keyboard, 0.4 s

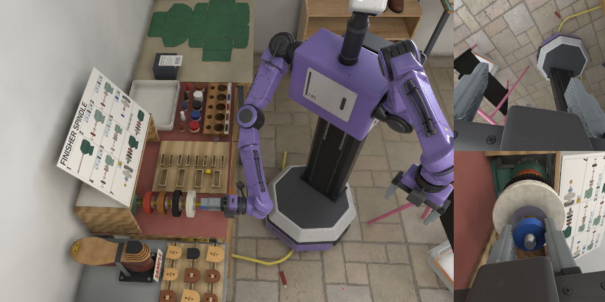R -129 1250 637, -100 0 5, -1 -99 -15, 36. L 420 855 421, 0 100 0, -73 0 69, 94. Camera 1347, -3 82 57, 100 4 0

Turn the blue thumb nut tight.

R> w1 i11 z15
